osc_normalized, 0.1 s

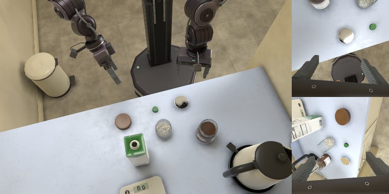R 461 -305 219, 51 27 -81, -83 -6 -55, 110. L 519 -22 182, 11 -6 -99, -39 -92 1, 92. Camera 939 -244 1001, -41 3 -91, 24 97 -7

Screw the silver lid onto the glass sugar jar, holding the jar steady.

[0.033, 0.037, -0.056, -0.080, -0.135, 0.173, -0.95, 0.040, -0.054, -0.129, 0.008, -0.011, -0.060, -0.67]
